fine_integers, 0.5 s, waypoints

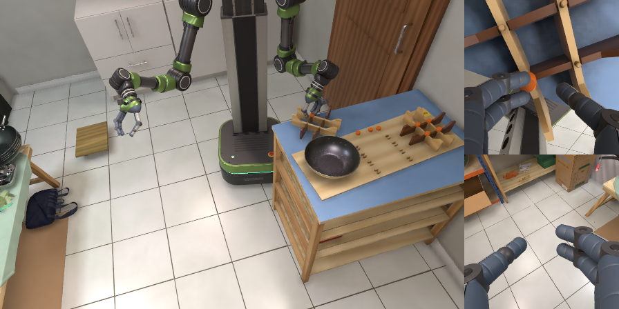R 642 -527 267, 80 -20 -57, -25 -97 0, 32, tips 0 -25 146, 12 24 147, -12 24 147. L 388 303 68, 4 -3 -100, 55 -83 4, 28, tips 0 25 146, 12 -20 144, -12 -20 143. Base. Camera 1598 -11 1206, -65 -6 -76, 1 100 -8
64227,-52670,26733,26695,-3363,13924,3184,0,-2520,14568,1152,2366,14673,-1151,2381,14687,38830,30331,6826,29702,8981,415,2783,0,2475,14554,1151,-2018,14373,-1151,-2020,14339,0,0,0

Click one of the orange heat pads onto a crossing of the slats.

64536,-52573,26675,26701,-3346,13876,3210,0,-2473,14621,1151,2412,14695,-1151,2412,14695,39119,30327,9345,29479,8872,315,3822,0,2536,14556,1152,-3140,15014,-1151,-3143,15060,8,-12,-7
